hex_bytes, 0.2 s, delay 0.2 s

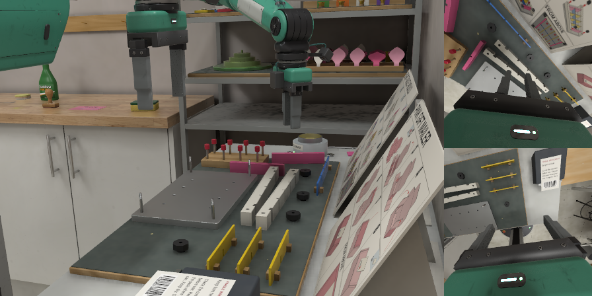R -93 107 739, 0 100 0, -31 0 -95, 110. L 147 227 1081, -1 100 0, 27 0 -96, 30. Base. Camera 1231, -1 25 97, 100 4 0

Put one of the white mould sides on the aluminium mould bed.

8028048018008008000007358549318077F74B9B90800800800
